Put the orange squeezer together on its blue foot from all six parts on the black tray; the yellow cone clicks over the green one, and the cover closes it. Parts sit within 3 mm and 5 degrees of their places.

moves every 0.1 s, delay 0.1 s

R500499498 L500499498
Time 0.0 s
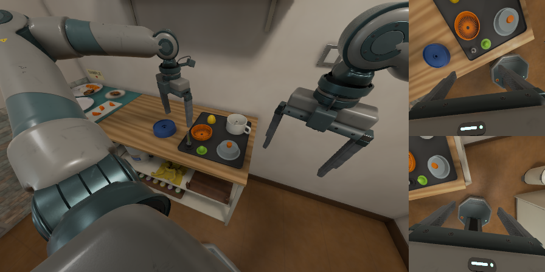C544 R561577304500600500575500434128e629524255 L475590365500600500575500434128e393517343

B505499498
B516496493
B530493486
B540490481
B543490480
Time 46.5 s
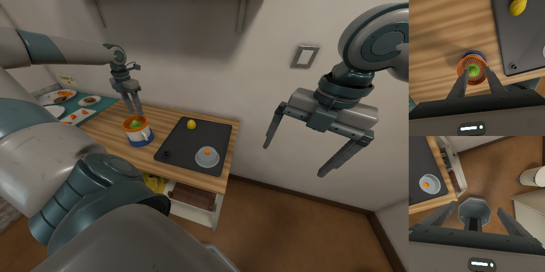C544 R561577304500600500575500434128e630524256 L414604397500600500591500459051e377517324

L555505519
L547509516
L541510513e516539533
L535510511e515532527
L531511510e518515523
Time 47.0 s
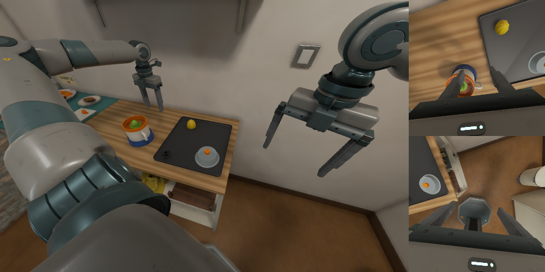C544 R561577304500600500575500434128e629524255 L438603406500600499591500459076e385529340

L527511509e522491518
L527510509e527472515
L531512510e536462517
L539517513e548460522
L546523516e556470528
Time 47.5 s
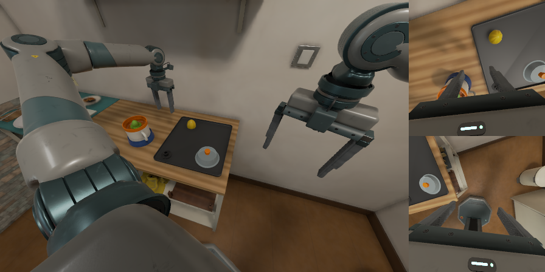C544 R561577304500600500575500434128e630524255 L450608411500600499591500459076e394526348

L552528518
L554532519
L553535518
L549535516
L538532512
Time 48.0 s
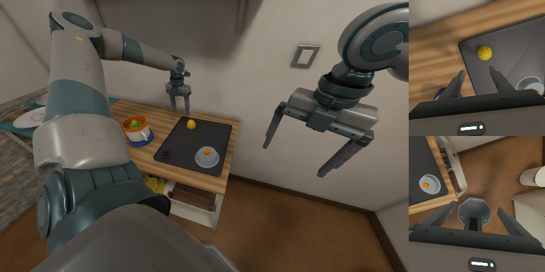C544 R561577304500600500575500434128e629524255 L470620418499600499591500459076e418518360

L527526508
L514515504
hold
L501500500
hold
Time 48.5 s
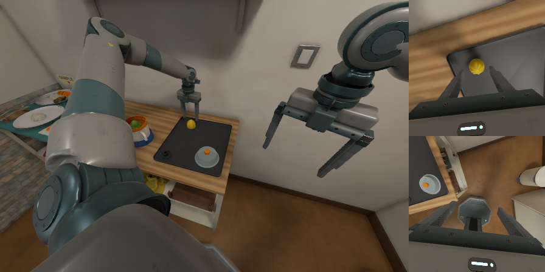C544 R561577303500600500575500434128e629524255 L481631422500600499591500459076e431522366

hold
L500508499
L499517499
L499528498
L499532499
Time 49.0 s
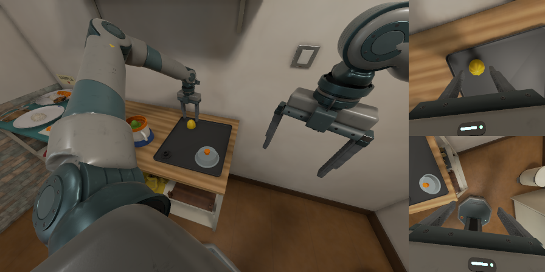C544 R561577303500600500575500434128e629524255 L481633422500600500591500459076e431523367

L500530498
L501524499
L501514499
L500506499
hold
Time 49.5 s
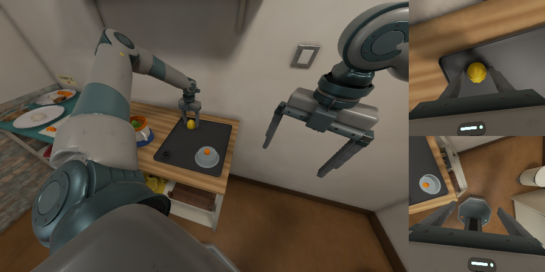C544 R561577303500600500575500434128e629524255 L481645422500600499591500459076e434529369

L499499498501500500460
L500499498501500500460
L500498499500500500460
L500498499500500500490
L500498499500500500490
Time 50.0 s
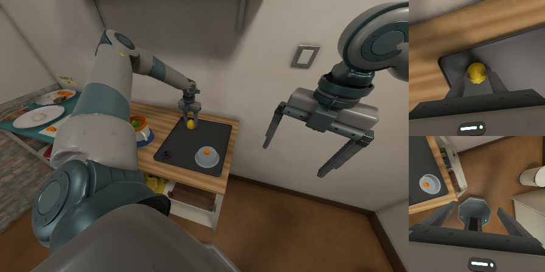C544 R561577303500600500575500434128e629524255 L481645422500600500591500459057e434529369

L500498498500500500490
hold
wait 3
L497485498
L492471496
L481457492
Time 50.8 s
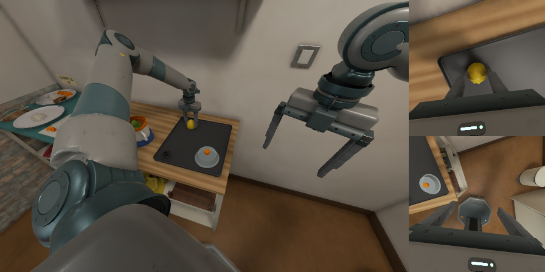C544 R561577303500600500575500434128e629524255 L481645422500600500591500459057e433529369

L469451486
L457452482e451483475
L450456480e446489472
L448463479
L448469479e445510471
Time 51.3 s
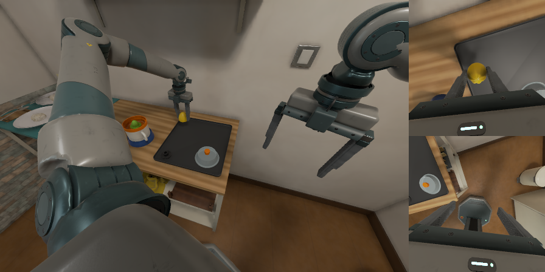C544 R561577303500600500575500434128e629524255 L470628418501600501591499459057e415521360

L452475481e449519473
L456480482e456520475
L460484483e467509477
L459485482e477487475
L453484480e483469471
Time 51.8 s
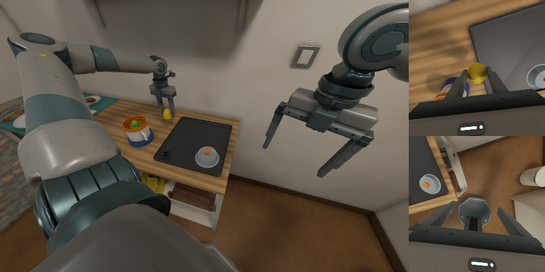C544 R561577304500600500575500434128e630524255 L449617410501600500591499459057e394528348

L447483479e483464467
L441483476e481467463
L438485475e480473462
L436489475e481477462
L439493476e483482465
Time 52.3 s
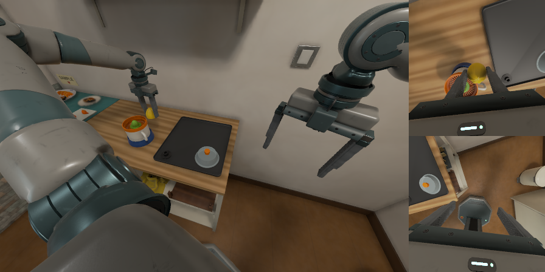C544 R561577304500600500575500434128e630524255 L428611402501600500591499459057e385514333

L450499479e487489473
L463504484e491494483
L479505490
hold
hold
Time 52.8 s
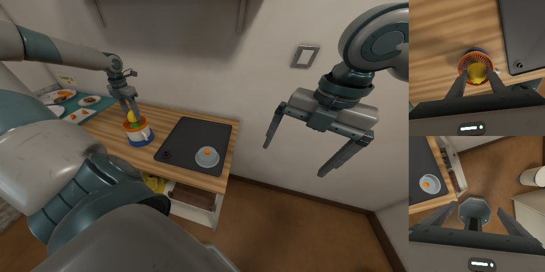C544 R561577304500600500575500434128e630524256 L409611395501600500591499459057e380509322

hold
hold
L500506499
L500515499
L500522499
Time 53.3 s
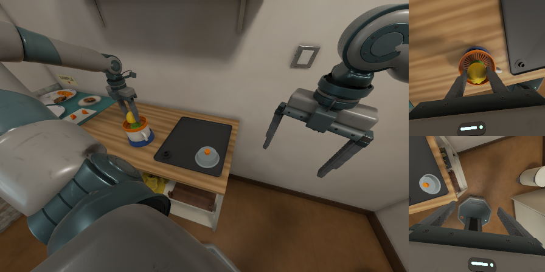C544 R561578304500600500575500434128e630524255 L408612395500600500591500459057e379509322

L500523499
L500519499
L500515498
L501513498
L501511498
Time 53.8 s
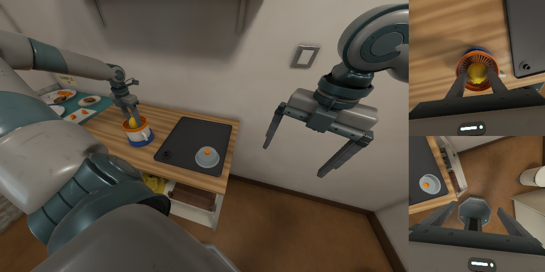C544 R561578304500600500575500434128e630524255 L408621395500600500591500459057e379513324

L500511498
hold
hold
hold
L500509498
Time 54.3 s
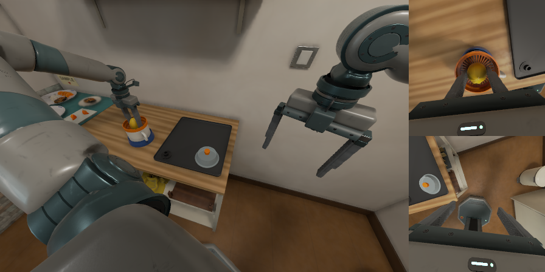C544 R561578304500600500575500434128e629524256 L407622396500600500591500459057e379514326

hold
L500506498
L500502498
L500500498500500500512
hold
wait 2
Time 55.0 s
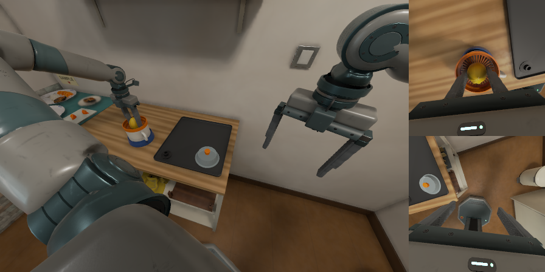C544 R561578304500600500575500434128e630524256 L408621395500600500591500459056e379514325

hold
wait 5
L500498499
hold
hold
L500483499
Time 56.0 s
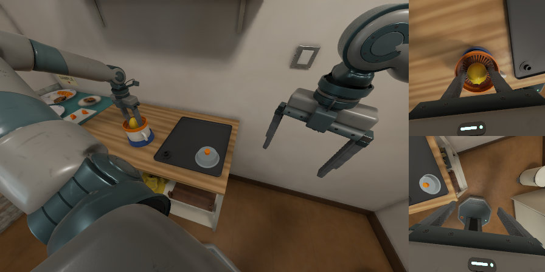C544 R561577304500600500575500434128e630524255 L408622395500600500591500459068e379514325

L500467499
L500450499
L503444497
L514451492e506479490
L529463487e509481494
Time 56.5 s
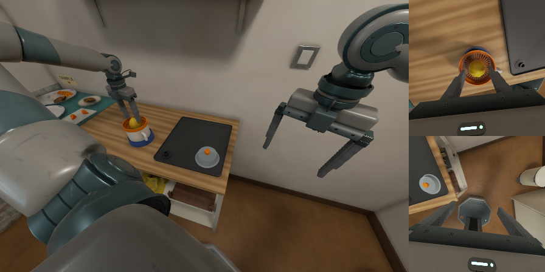C544 R561578304500600500575500434128e630524255 L408609395500600501591500459068e379508321

L546480480e512484501
L559492476499500500480e513488507
L565501473e515491514
L567506472e516494518
L567510472e518497522
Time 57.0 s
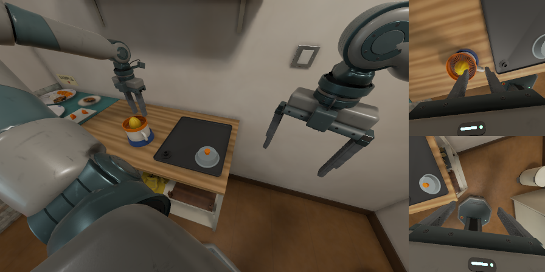C544 R561577304500600500575500434128e630524255 L426599388499600500591501459048e384501320

L567513472e520499526
L568516472e524501531
L567517472e528502534
L567518472e534502537
L567519472e541500538
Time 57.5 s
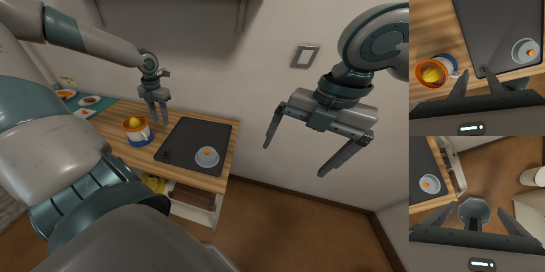C544 R561577304500600500575500434128e630524256 L451604378499600500591501459048e394499331

L567520473e550496539
L567522473e559494538
L566523473e567493536
L566524473
L564526473e571503534
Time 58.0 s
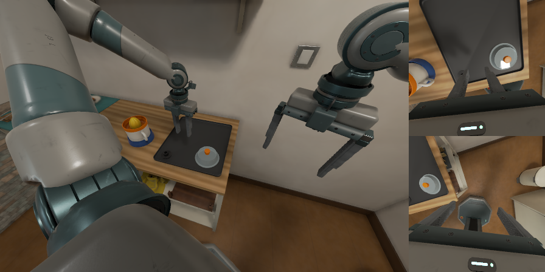C544 R561577304500600500575500434128e629524255 L481614366499600500591501459048e416496346

L562527474e561518536
L551527478e545529533
L538525483500500498500e531532528
L522517490e517523518
hold
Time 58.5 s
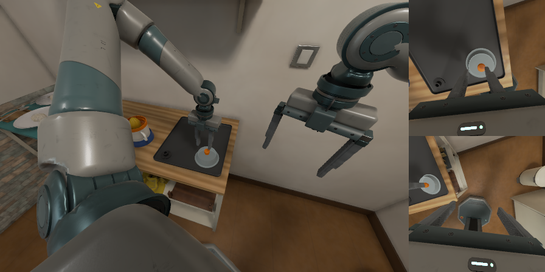C544 R561577304500600500575500434128e629524256 L503625357499600500591501459048e440501359

hold
hold
hold
hold
hold
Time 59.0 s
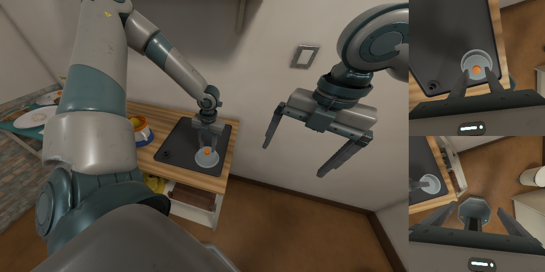C544 R561577304500600500575500434128e629524256 L506627356500600500591500459048e442504362

hold
hold
L501499499
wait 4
L499507499
L498515498
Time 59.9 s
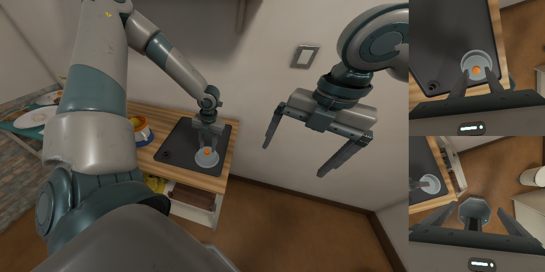C544 R561577304500600500575500434128e629524256 L506627356500600500591500459048e442504361

L498521498
L499519499
L500513499
hold
hold
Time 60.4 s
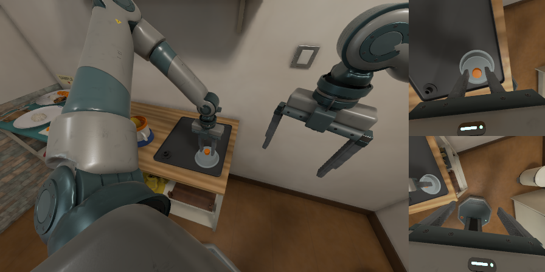C544 R561577304500600500575500434128e629524255 L506634356500600500591500459048e445508364

L500499498500500500460
L500499498500500500460
L500499499500500500460
hold
hold
hold
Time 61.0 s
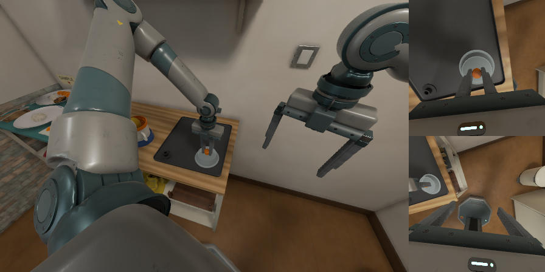C544 R561577304500600500575500434128e629524256 L506635356500600500591500459026e445508364

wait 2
L496484500
L491469502
L479454507
L467448511
L456447515
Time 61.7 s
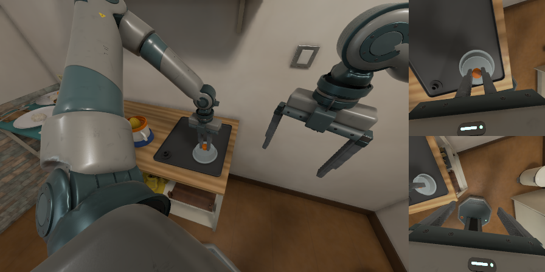C544 R561578304500600500575500434128e629524255 L502625358501600500591499459026e438504361

L450450518
L446454520
L444458520e430524470
L444463519e433534472
L446467519e443537475
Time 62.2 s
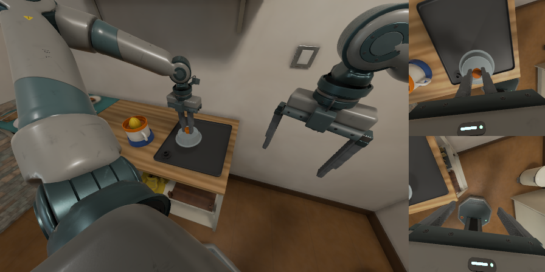C544 R561577304500600500575500434128e629524256 L481606366502600500591498459026e406507348

L447471519e457520473
L447473519e468501469
L444473520e473490465
L439473521e475489464
L435475523e477491465
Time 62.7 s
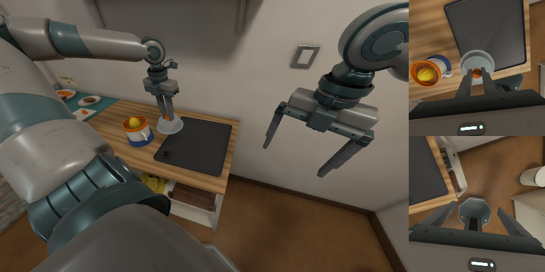C544 R561577304500600500575500434128e630524255 L460594374501600499591498459026e386515335

L432478524e480492468
L432481525e483494471
L431485525e486496476
L430491526e488499480
L431500525501500501500e490502486
